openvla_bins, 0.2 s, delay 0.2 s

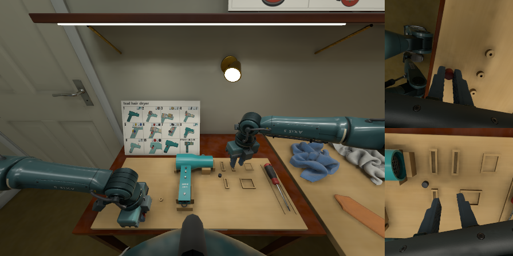R 188 150 544, 0 79 61, 97 -15 20, 28. L -174 303 447, 0 79 61, 0 -61 79, 15. Base. Head 0 38. Camera 1289, 0 -79 -61

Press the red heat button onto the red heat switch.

128 128 128 128 128 128 66 145 104 128 128 128 128 0 128 128 128 128 128
